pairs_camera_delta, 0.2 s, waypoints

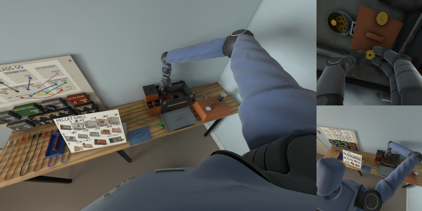R 68 -133 1074, 0 62 79, -84 42 -34, 15, tips 0 -20 176, 15 18 178, -15 17 178. Base. Head -14 52. Camera 851, 0 -62 -79

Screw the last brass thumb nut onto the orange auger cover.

position x=+0 y=+5 z=+7 rotation rx=+0.0 ry=+0.5 rz=+0.6 grip=-14 thumb thumb_x=+0 thumb_y=+13 thumb_z=-5 index index_x=+0 index_y=-11 index_z=-4 middle middle_x=+0 middle_y=-10 middle_z=-4 | base forward=+0 left=+0 turn_left=+0.0
